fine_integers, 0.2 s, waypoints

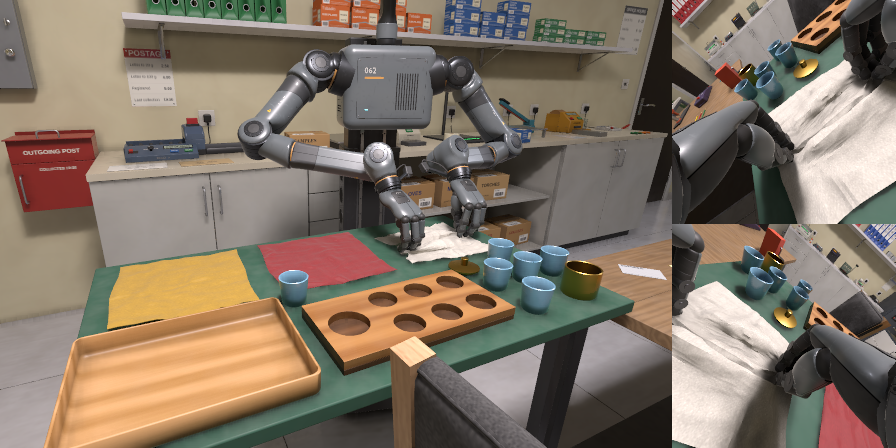R 499 -51 16, 1 6 -100, 95 31 3, 0, tips 17 42 122, 24 56 124, 6 56 124, -13 53 121. L 436 115 18, 1 -4 -100, -98 -20 0, 0, tips 16 -39 125, 24 -52 126, 6 -52 125, -13 -48 121. Base. Camera 1340 -378 381, -93 16 -34, 17 99 1
49941,-5140,1615,-18325,-25155,-827,0,1673,4169,12181,2429,5565,12351,560,5570,12359,-1309,5287,12093,43598,11491,1791,24153,-19670,512,0,1571,-3878,12454,2392,-5235,12550,560,-5246,12487,-1263,-4780,12096,0,0,0

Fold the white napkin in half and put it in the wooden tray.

49918,-5184,1752,-18349,-25129,-808,29,1806,4946,11893,2431,5084,12174,560,5359,12270,-1324,5251,12084,43743,11524,1930,24156,-19672,484,0,1875,-5714,11797,2300,-4226,12176,560,-4789,12293,-1271,-4771,12096,2,0,0
